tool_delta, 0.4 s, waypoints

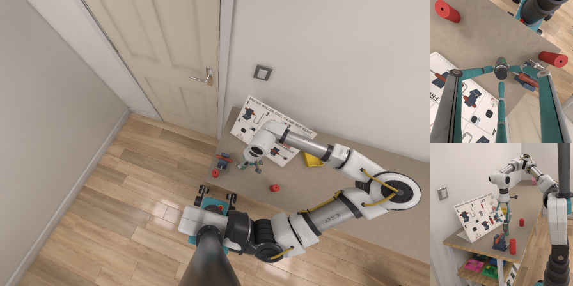R 171 791 192, 0 100 0, -93 0 36, 42, tips 0 -28 200, 24 14 200, -24 14 200. Base. Camera 944, 0 93 36, 100 0 0

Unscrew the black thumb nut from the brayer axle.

R501500503500500500492t500506500i495497500m505497500 B500500500
